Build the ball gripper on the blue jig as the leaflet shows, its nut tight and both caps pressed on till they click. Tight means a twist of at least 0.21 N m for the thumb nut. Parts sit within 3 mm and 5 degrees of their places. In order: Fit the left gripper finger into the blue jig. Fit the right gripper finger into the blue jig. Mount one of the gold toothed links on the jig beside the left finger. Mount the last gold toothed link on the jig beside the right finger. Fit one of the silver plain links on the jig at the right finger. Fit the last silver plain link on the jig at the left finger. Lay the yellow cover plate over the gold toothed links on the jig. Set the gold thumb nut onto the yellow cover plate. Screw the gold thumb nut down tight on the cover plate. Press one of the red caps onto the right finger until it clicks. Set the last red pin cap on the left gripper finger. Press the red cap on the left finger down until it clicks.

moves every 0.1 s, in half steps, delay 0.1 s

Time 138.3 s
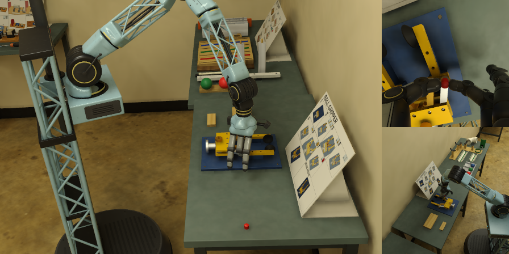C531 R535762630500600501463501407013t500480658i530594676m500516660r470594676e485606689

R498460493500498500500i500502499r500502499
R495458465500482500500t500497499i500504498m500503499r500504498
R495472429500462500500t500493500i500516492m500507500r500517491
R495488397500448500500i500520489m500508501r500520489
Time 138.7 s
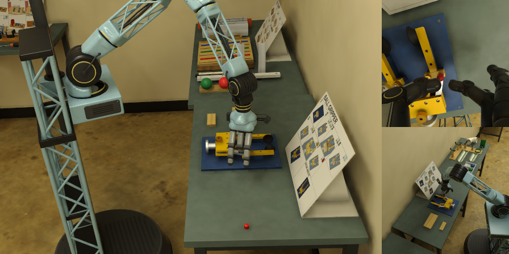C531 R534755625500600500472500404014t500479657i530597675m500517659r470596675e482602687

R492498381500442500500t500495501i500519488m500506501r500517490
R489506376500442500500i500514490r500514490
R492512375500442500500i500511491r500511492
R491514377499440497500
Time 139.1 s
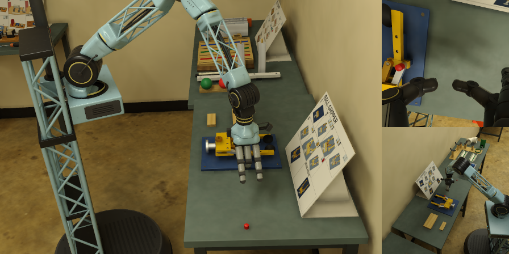C531 R533755599499600501514501401027t500473658i530619662m500524660r470618662e483601666

R490516379499440497500r500504496e499522398
R489516378498442499500i500504496r500502498
R490520379498442499500
R491522377499440497500
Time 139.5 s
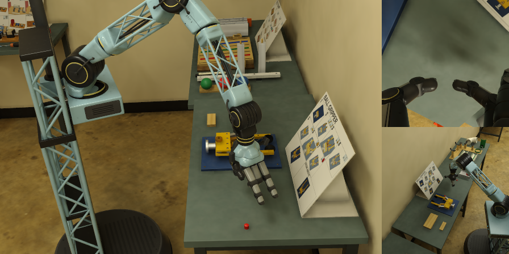C531 R531759573499600500556501417028t500473658i530621660m500524660r470624657e484607643

R490524379499442497500
R492524385498444499500
R492524398498450499500
R493520422499462497500
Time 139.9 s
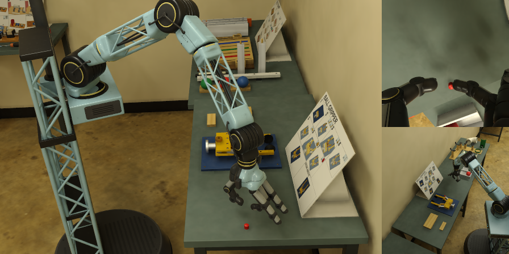C531 R529764548499600500586501449028t500473658i530621660m500524660r470625657e481615621

R495514447499474497500
R498508476
hold
R501500503500500500500
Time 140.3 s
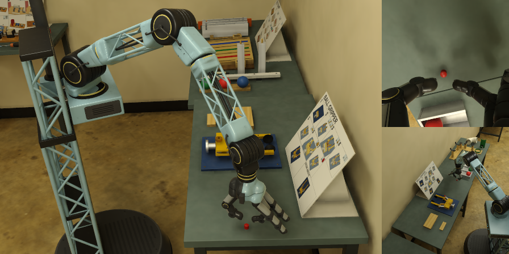C531 R528767538500600500593500464028t500473658i530621660m500524660r470625657e478621610

hold
R500500500
R500502500
R499516502
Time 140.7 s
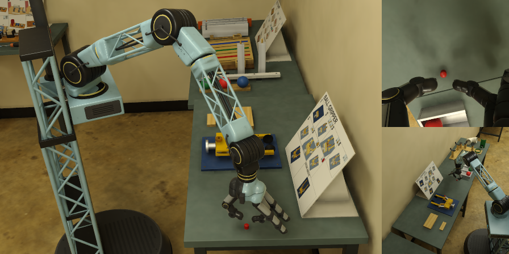C531 R528767538500600500593500464028t500473658i530621660m500524660r470625657e478621610

R499534504
R499542504
R500538500
R500528500e509520499
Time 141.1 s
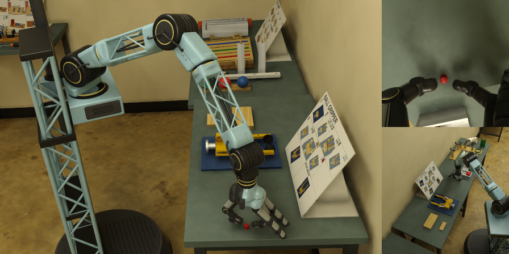C531 R528774539500600500593500464028t500473658i530621660m500524660r470625657e479625609

R500522500
hold
R499504502
hold
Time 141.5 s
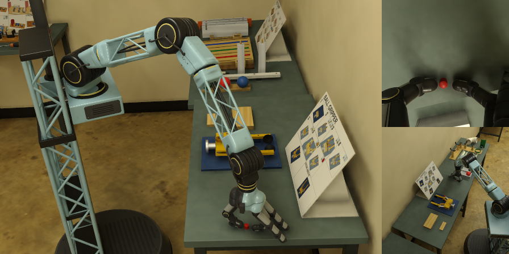C531 R528777538500600500593500464027t500473657i530621660m500524660r470625657e481628608

Rm500501501
Rt500502501i500503497m500499501
Rt500505501m500496501
hold
Rt500504500m500495500
Rt500503500m500495500
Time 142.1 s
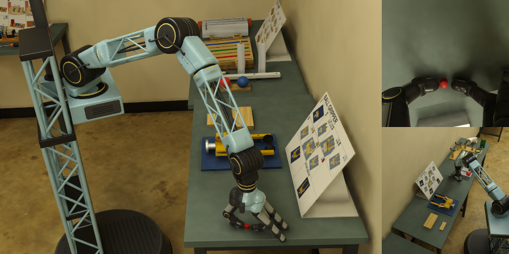C531 R528777539500600500593500464020t500477658i530621660m500521660r470625657e480628609

Rt500503500m500495500
Rm500496500
Rt500503500m500496500
Rt500501499m500496498r500499501
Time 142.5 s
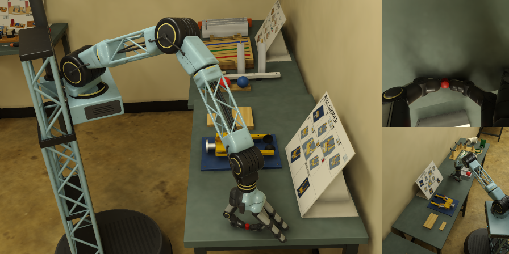C531 R528777539500600500593500464013t500479657i530621660m500516660r470625657e480628608

Rt500507496i500500499m500486493r500494505
Rt500513492i500497503m500477485r500493506
Rt500515491i500493506m500476484r500492506
R498500499t500516492i500491507m500476485r500492506
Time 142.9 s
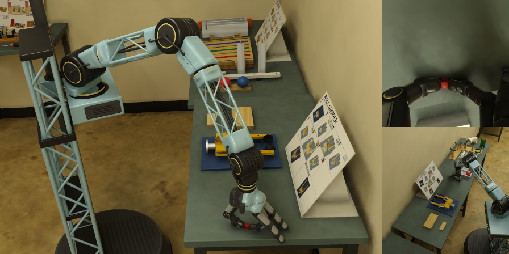C531 R528777539500600500593500464009t500481656i530620661m500513658r470620661e480628608

R497488501r500492506
R499474504499498502500i500490507r500492505
R500466513499492502500t500514493i500492506m500477486r500492505
R501464528500484500500t500511495i500492505m500482490r500492505
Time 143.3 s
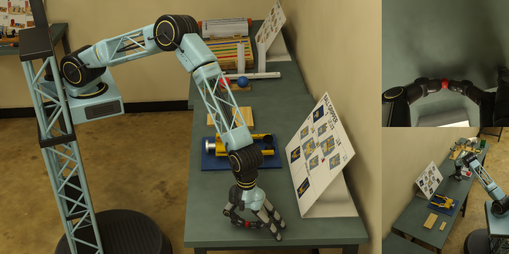C531 R528774539500600500594500465009t500481656i530611668m500514659r470610668e480626609

R504464558500468500500t500507497i500492505m500487493r500492505
R507464587499454502500i500496503r500492505
R508468608499446502500t500509496i500497502m500484491r500491504
R507472616499444502500t500511495m500482490r500493503
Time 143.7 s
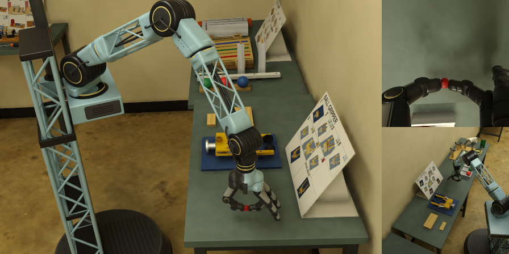C531 R529766553500600499600500491009t500481657i530605672m500514659r470601674e477615615

R506474618499442502500t500513493i500501499m500479487r500495502
R508476621501442503500t500514492m500477485
R508478621501442503500t500515491i500501499m500475483e489456551
R506480620502442501500i500498501e489460551
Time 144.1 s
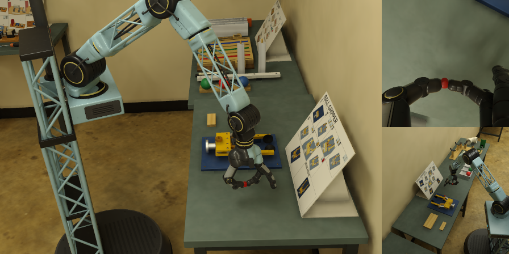C531 R530761579500600499594500534009t500482657i530605672m500514659r470595676e474603626

R506482620502442501500t500515492i500497502
R508484621499442502500i500497502
R510486621499442502500
R508486621502442501500i500500499
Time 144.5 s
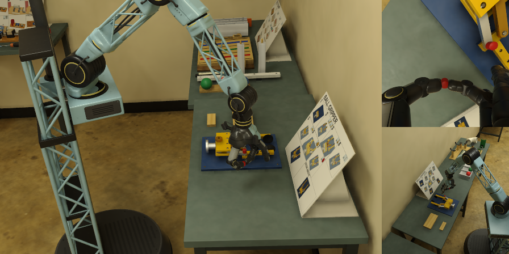C531 R532757605500600499570501571008t500482656i530602674m500514659r470595676e472594637

R506486620502442501500
R506488620502442501500i500500499
R510490621499442502500i500496502
R508492621499442502500i500494503
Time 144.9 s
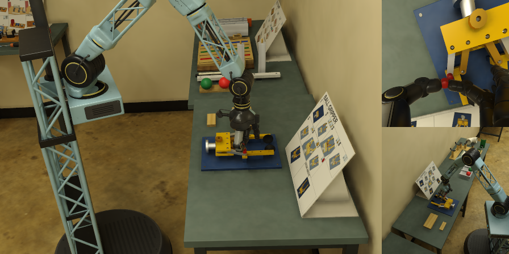C531 R533755631500600499533501594008t500482656i530601673m500514659r470595676e470589646

R508494621502442501500
R508498621502444501500
R508504613500446500500
R506512601500452500500e513508542
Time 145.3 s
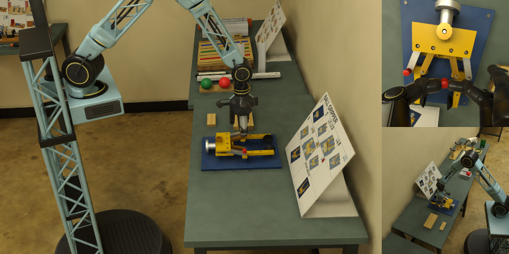C531 R535754657500600499490501600008t500482656i530596676m500514659r470595676e470587656

R503522566502468501500e518514527
R502526532502484501500e520518511
R501518509502494501500
R501508503t500512494i500497501m500479487r500498501
